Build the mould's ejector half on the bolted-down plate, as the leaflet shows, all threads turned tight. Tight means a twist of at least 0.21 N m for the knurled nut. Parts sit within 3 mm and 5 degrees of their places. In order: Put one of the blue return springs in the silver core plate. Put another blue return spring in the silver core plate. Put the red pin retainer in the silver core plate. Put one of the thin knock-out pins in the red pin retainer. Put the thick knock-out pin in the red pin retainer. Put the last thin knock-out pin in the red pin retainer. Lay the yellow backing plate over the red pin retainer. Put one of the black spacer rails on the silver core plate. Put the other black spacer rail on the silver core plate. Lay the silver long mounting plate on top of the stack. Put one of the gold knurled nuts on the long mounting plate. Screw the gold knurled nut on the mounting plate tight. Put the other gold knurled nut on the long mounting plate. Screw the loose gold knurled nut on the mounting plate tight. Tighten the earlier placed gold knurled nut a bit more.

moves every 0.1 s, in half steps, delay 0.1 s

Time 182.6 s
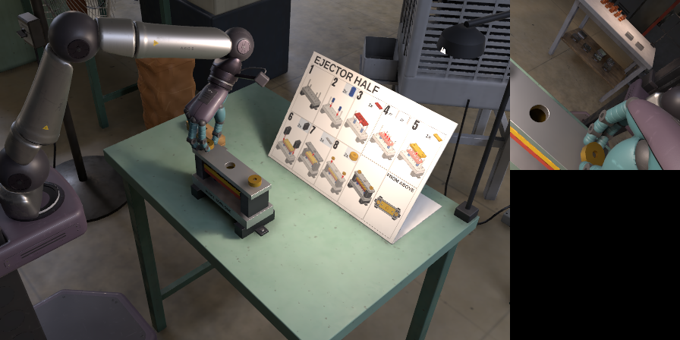C540 R474695510498600498431498427019t516530624i524561625m506566624r490543556l478541551e412623502

R496498501
R495498503500512500500
hold
Rm499482492
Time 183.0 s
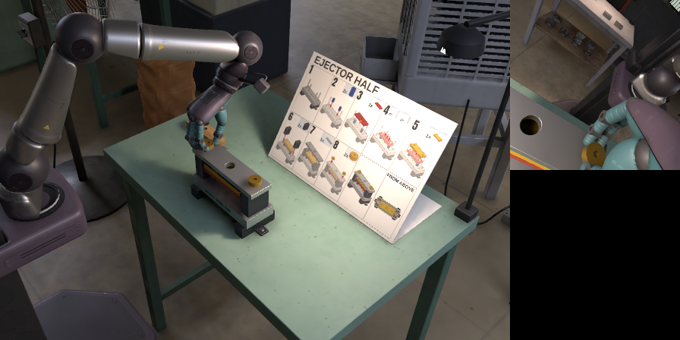C540 R474695510498600499419498442019t514530624i524560624m506567625r490543556l478541551e414624504

Rt508528490i498490497m499483493
Rt504513496i499496498m500492497
R495496503t500499500i500501500m500501500e498500510
R495496503t500498500i500503500m500503500e497500512
Rt501496500i500504500m500504500
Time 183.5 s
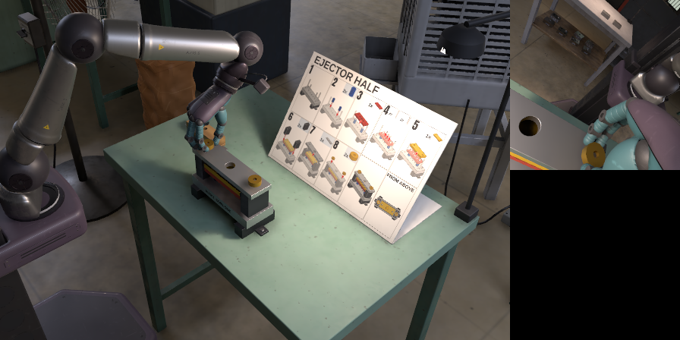C540 R474694510498600499418498442023t513528624i524562625m506568625r490543556l478541551e414625504

Rt501488500i500513500m500511500r500499502l500499502
Rt501489500i500515500m500508500r500500504l500498505
Rt501493500i499511500m500503500r500499505l500499504
Rt501499500i499503500r500499503
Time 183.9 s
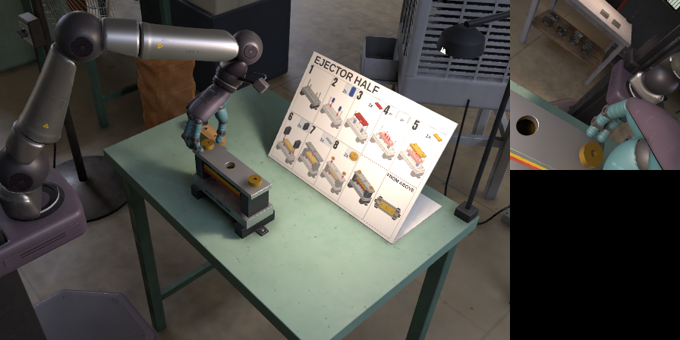C540 R474694510498600499418498443045t514517624i524576625m506578625r490543559l478540554e414624505

Rr500497504l500500502
hold
R499496498r500499503
R501486496500496500500r500500502l501500502e495498511
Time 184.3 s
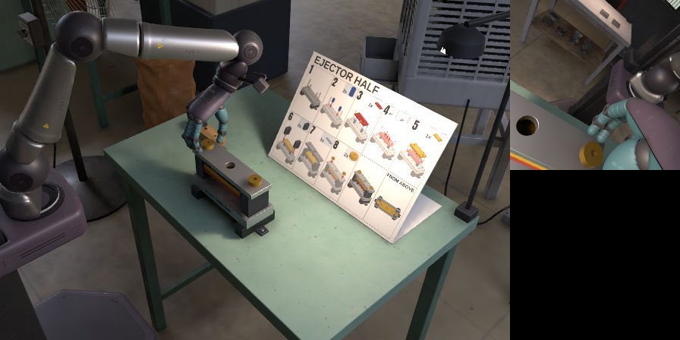C540 R474694510498600499418498443045t515517624i523577625m506576625r490540564l478540557e414624505

R501476494500494500500e489498528
R502472492500492502500r500501501e484502560
R504468491500486500500l500500501e477506581
R518470477500464500500e475502564
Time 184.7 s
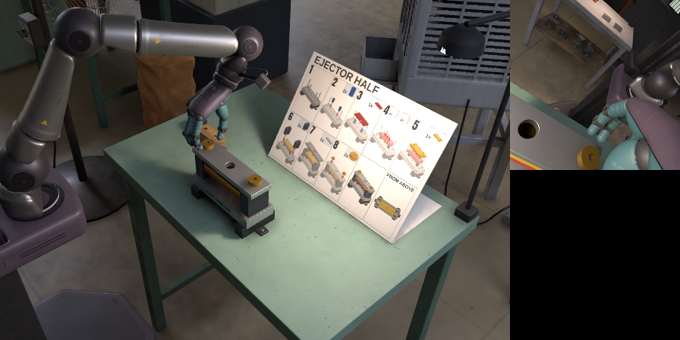C540 R474691509497600499420497440045t515517624i523577625m506576625r490540566l479540558e412624509

R530474462500440498500l500499501
R542480446499422498500
R545486439498414500500
R547488439498410500500
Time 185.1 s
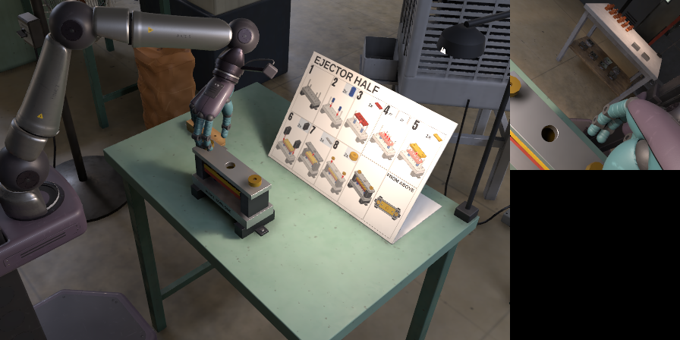C540 R480687503499600498443498418045t515517624i523577625m506576625r490541566l479539560e408624516

R547488439498408500500
R547488439498408500500
R545488439500408498500
R547490441500410498500
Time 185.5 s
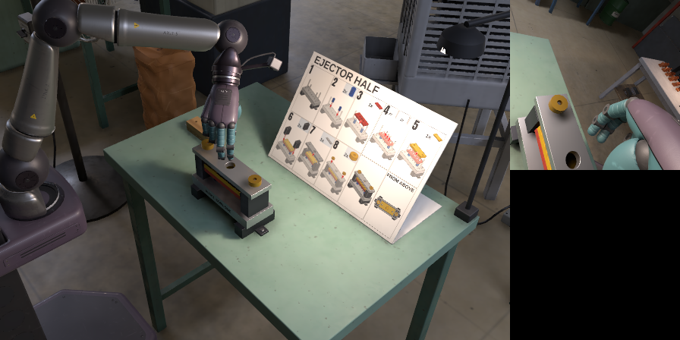C540 R488685494499600498492498400045t515517624i523577625m506576625r490541566l479539560e402619512

R547490439500410498500
R547494441499412498500
R544500443499414498500
R538520452499424498500
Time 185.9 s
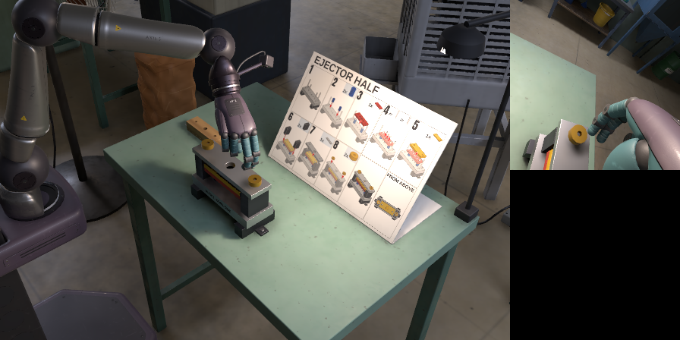C540 R496684484500600498541498409045t515517624i523577625m506576625r490541566l479539560e396616505

R530540460500438498500
R519552472500460498500
R510556486500478498500
R501540494
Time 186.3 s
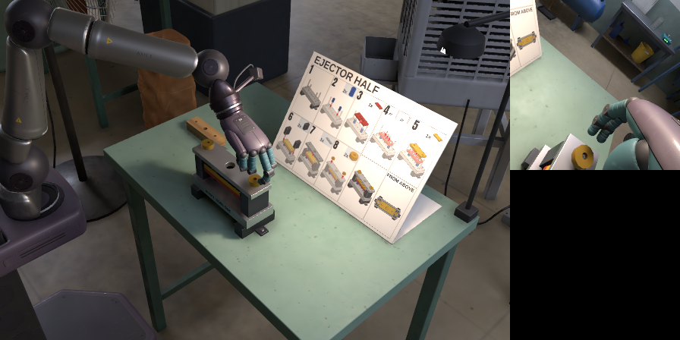C540 R501690478501600498569498427045t515517624i523577625m506576625r490541566l479539560e394615500

R499522498
hold
hold
hold
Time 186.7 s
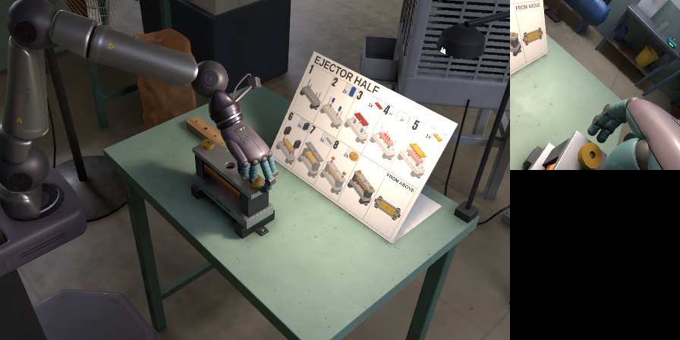C540 R501694478502600498570497429045t515517624i523577625m506576625r490541566l479539560e395615500

hold
Rt500512500i500489500m500489500
hold
Rt500511500i500489500m500488500
Rt500498500i500491500m500495500
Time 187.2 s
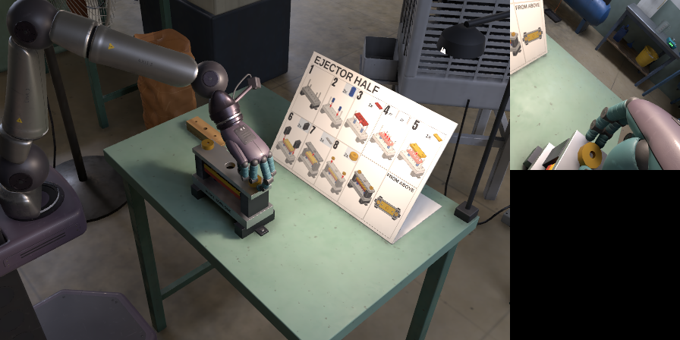C540 R501694478502600498570497429027t515525625i523567625m506566625r490541566l479539560e395615500

Ri500497501m501500500
Rt501508498i500500499m500497498
Rt502521494i499494497m499491496r500500498l500501498
Rt502522494i499492497m499490496r500500497l501500497
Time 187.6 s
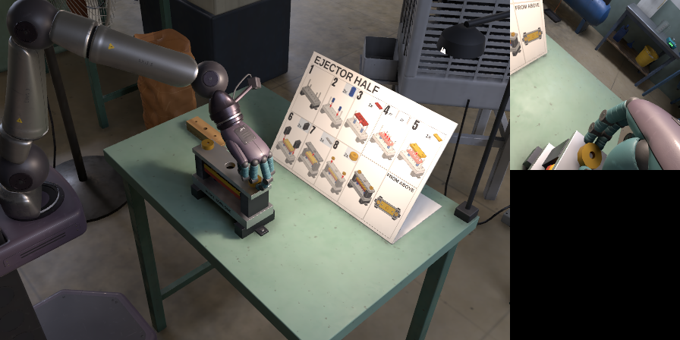C540 R501694478502600498570497429024t515526624i524564625m506564625r490541566l479539560e395615500

R500498500500512500500t502522493i498491497m500490496l501501497
R500498498500534500500t502523493i498490497m500489496r500500497l501501497
R500498500500556500500t502524493i498489497r500500497
R500498498500568498500t504526491m499488495r500500497l500500498
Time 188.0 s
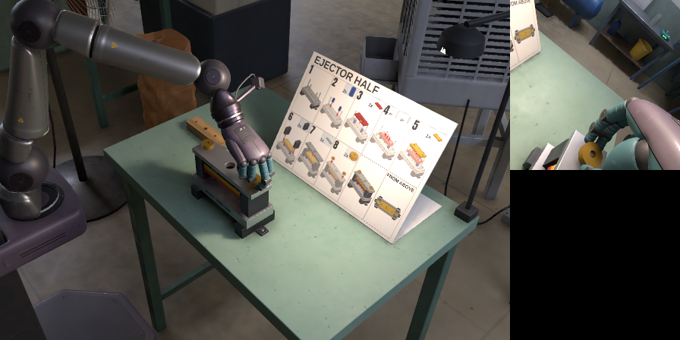C540 R501695478501600498563498422021t513527624i523563625m506563625r490541562l479540556e396615501

R500498498500560498500t506529489i498488496m499486494r500500497l500500498
R500498498500538500500t509532488i498487495m499484493l500500498
Rr500501497l500501498
Rt513532487l500501498
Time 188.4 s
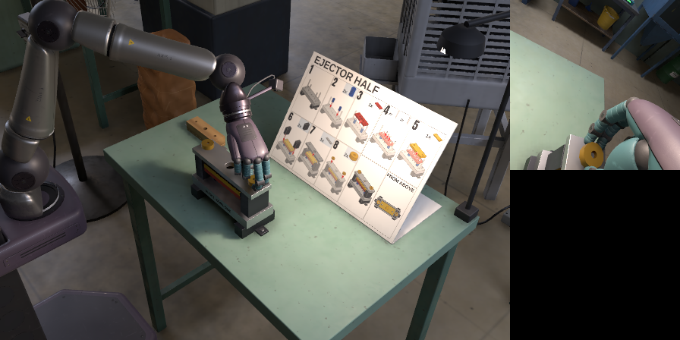C540 R502695478501600498537497407019t508528623i524562624m506563625r490541559l479540553e402618506

R499498498500504500500
Rt514532487r499501499l500501499
hold
R499498498500504500500
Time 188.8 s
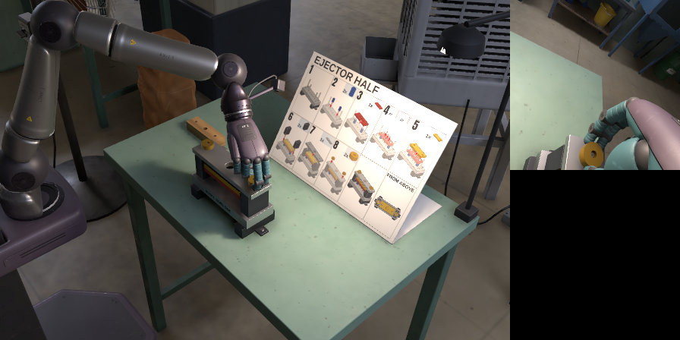C540 R501695478501600498536497407019t509529623i524562624m506563625r490542556l478542551e403619506

R500498498500524500500e520512503
R500498498500544500500t514532487i497487495m500484492r500501499
R500498498500542500500
hold
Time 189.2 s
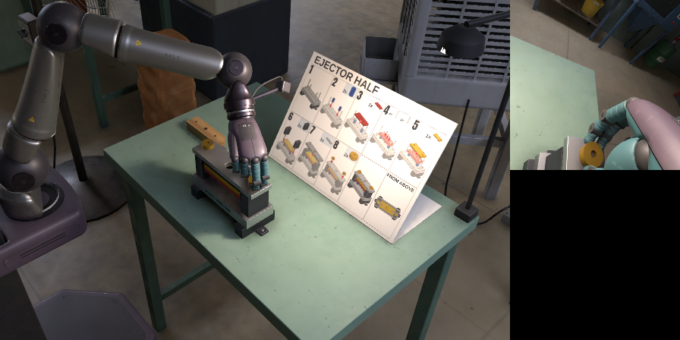C540 R501695478500600497522497403019t509528624i523562624m506563625r490542556l478542551e406620507

Rt516532486
hold
hold
R500498498500522498500
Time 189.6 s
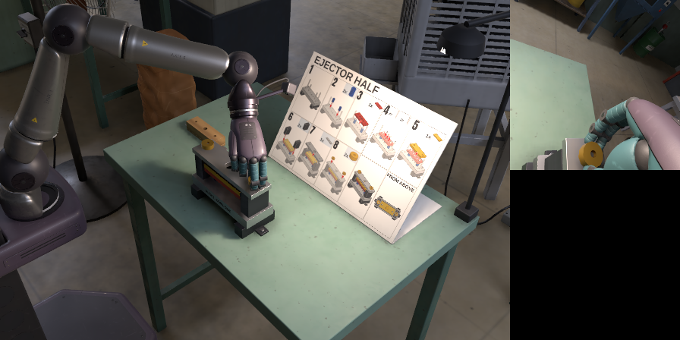C540 R501695478500600497515497401019t510528623i523562624m507563625r490543556l478542551e408622508

R500498498500540498500
R500498498500540500500t517533486
hold
hold
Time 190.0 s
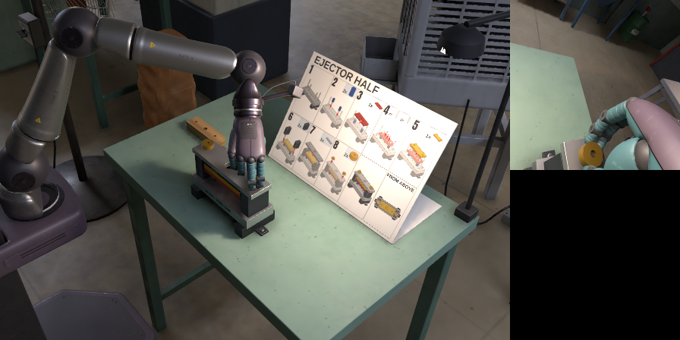C540 R501695478500600497499497400020t510528623i523562624m507563625r490543556l478542551e412624510

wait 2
R502496499t513525492i498490497m499487494
Rt505509498i499496499m499495498
Rt500499500i500501500m500501500
R500496498t501497500i500503500m500503500
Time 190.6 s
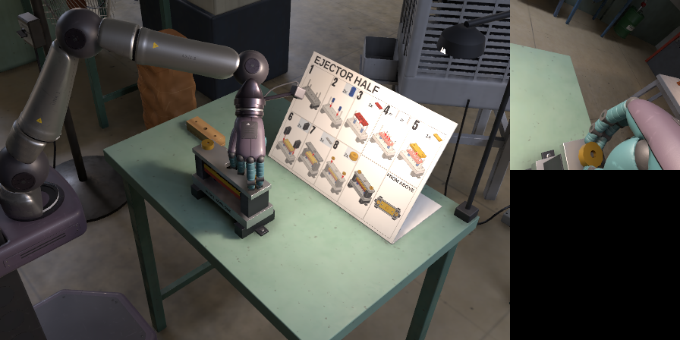C540 R501694478500600497496497400021t509528624i523563625m507564625r490543556l478542551e413625510

Rt502496500i500505500m500505500
Rt505489500i500513500m500512499r500498504l501498503
Rt505490501i501510501m500510500r500499503l500499503
Rt504495500m500506500r500499506l500498505
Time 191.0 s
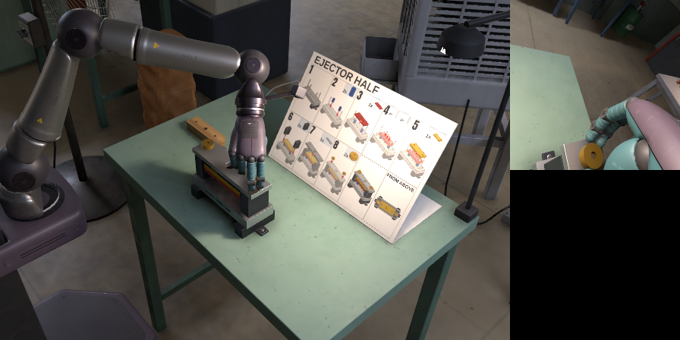C540 R502694478500600497496497400034t511522624i523570625m507571625r490542557l478541552e413625510

Rt502500500r500499504l500499503
hold
Rr500500502l501500502
Rr500500502
R498498501r500500502
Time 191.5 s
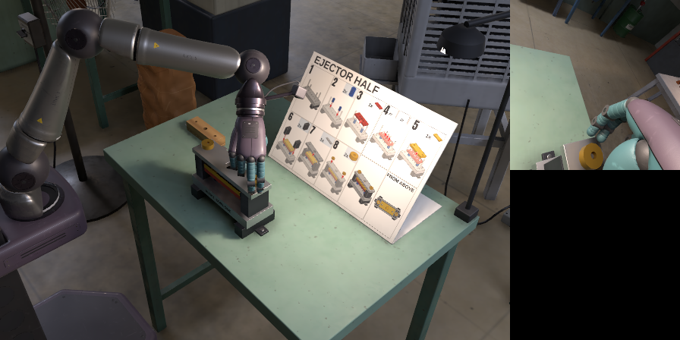C540 R502694478500600497496497400044t515517624i524576626m507577625r490540563l479540557e413625510

Rr500500502l500500502
Rr500500502
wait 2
Rt500488501i500513500m500512501
R496494499t500487501
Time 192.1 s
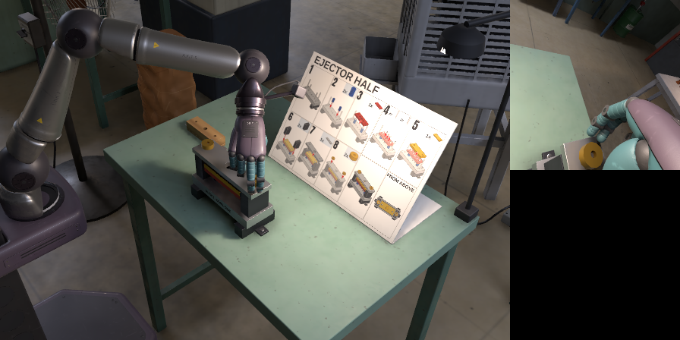C540 R502694478500600497496497400044t515517624i524576626m507577625r490540566l478540559e413625510

R497478497m500510500
R498458491
R501438469i500501500
R505426446
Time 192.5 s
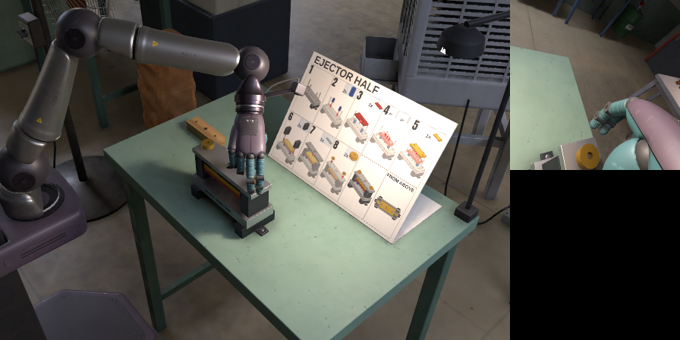C540 R502691478500600497496497400069t514504625i524588626m507589626r490540566l478540559e413625510

R507422426
R507426419
R504450431
R501476451
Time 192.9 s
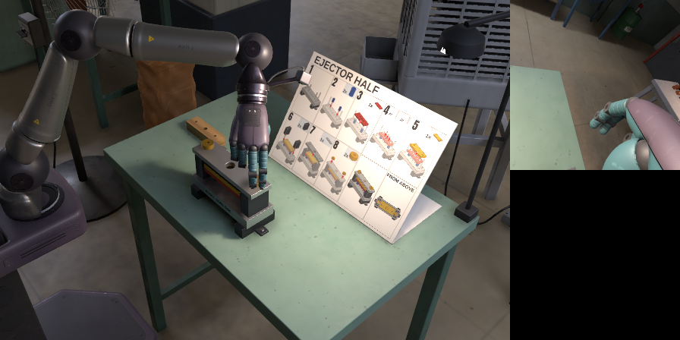C540 R503679467500600497496497400070t514504625i524589626m507590625r490540566l478540559e413624506

R501494471
hold
R499500496
hold
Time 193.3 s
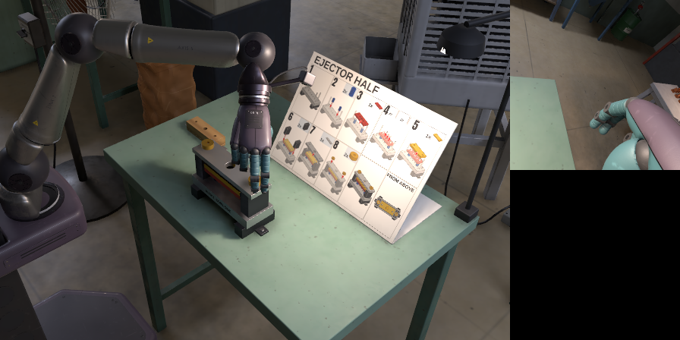C540 R504676461499600497496497400070t514504625i524589626m507590625r490540566l478540559e414625504

hold
hold
hold
hold
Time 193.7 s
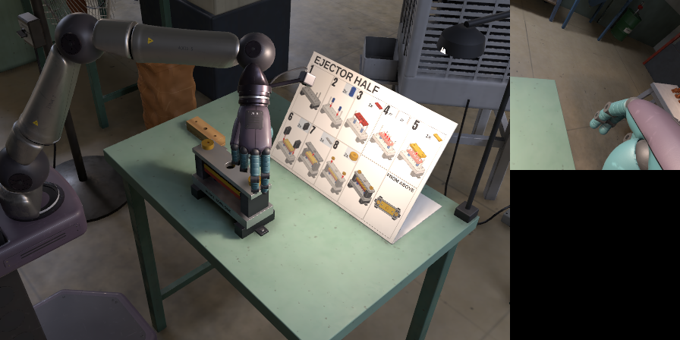C540 R504677461500600497496497400070t514504625i524589626m507590625r490540566l478540559e414625504

hold
hold
hold
hold
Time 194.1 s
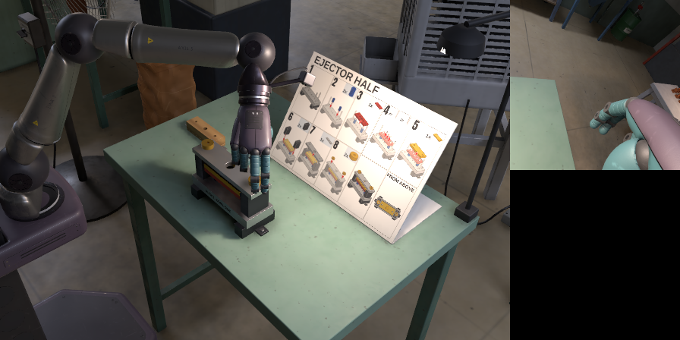C540 R504677461500600497496497400070t514504625i524589626m507590625r490540566l478540559e414625504

done
